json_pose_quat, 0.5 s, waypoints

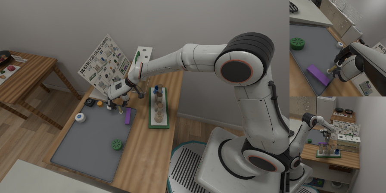R 725 68 95, 7 7 -99, 73 68 10, 31, tips 21 41 176, 33 93 178, 9 92 178, -14 57 94, -30 55 85. Base. Camera 341 312 791, 34 -46 -82, -83 -55 -4
{"arm": {"position": [0.725, 0.068, 0.095], "rotation": [0.018, 0.399, 0.916, 0.047], "gripper": 0.031, "thumb": [0.021, 0.041, 0.176], "index": [0.033, 0.093, 0.178], "middle": [0.009, 0.092, 0.178], "ring": [-0.014, 0.057, 0.094], "little": [-0.030, 0.055, 0.085]}, "base": [0.000, 0.000, 0.000]}

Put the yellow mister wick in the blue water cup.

{"arm": {"position": [0.724, 0.068, 0.083], "rotation": [0.019, 0.399, 0.915, 0.048], "gripper": 0.011, "thumb": [0.022, 0.049, 0.174], "index": [0.033, 0.089, 0.177], "middle": [0.009, 0.087, 0.177], "ring": [-0.014, 0.057, 0.091], "little": [-0.029, 0.056, 0.082]}}
